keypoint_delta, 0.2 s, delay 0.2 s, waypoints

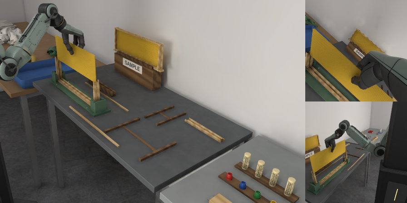R -397 519 1565, 3 100 3, 67 -4 74, 0, tips 20 46 148, 28 64 150, 5 62 149, -16 58 145. Base. Camera 779, 2 46 89, 100 -4 0

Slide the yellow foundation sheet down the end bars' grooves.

R500503499499500501500500501t501513496i499490496m500499499r500497499 B499500500
